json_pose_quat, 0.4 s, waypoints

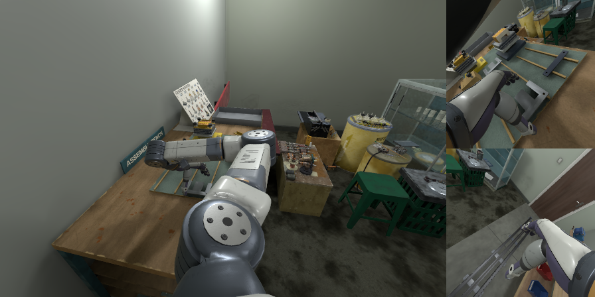R 625 1 275, 0 0 -100, 100 0 0, 96, tips 15 -12 123, 21 106 124, 4 106 125, -13 107 122, -28 104 102. L 23 661 49, 16 -7 -98, -68 -73 -6, 96, tips 15 18 120, 21 -112 121, 4 -112 122, -13 -113 118, -28 -110 98. Base. Head 83 31. Camera 61 89 557, 10 85 -52, 99 -12 0
{"right": {"position": [0.625, 0.001, 0.275], "rotation": [0.000, -0.707, -0.707, 0.000], "gripper": 0.096, "thumb": [0.015, -0.012, 0.123], "index": [0.021, 0.106, 0.124], "middle": [0.004, 0.106, 0.125], "ring": [-0.013, 0.107, 0.122], "little": [-0.028, 0.104, 0.102]}, "left": {"position": [0.023, 0.661, 0.049], "rotation": [0.004, 0.926, -0.366, 0.087], "gripper": 0.096, "thumb": [0.015, 0.018, 0.120], "index": [0.021, -0.112, 0.121], "middle": [0.004, -0.112, 0.122], "ring": [-0.013, -0.113, 0.118], "little": [-0.028, -0.110, 0.098]}, "base": [0.000, 0.000, 0.000], "head": [1.450, 0.549]}

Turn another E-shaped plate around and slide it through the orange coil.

{"right": {"position": [0.624, 0.001, 0.274]}, "left": {"position": [0.023, 0.657, 0.051], "rotation": [0.026, 0.794, -0.602, 0.082], "thumb": [0.015, 0.019, 0.120], "index": [0.021, -0.112, 0.120], "ring": [-0.013, -0.112, 0.118]}}
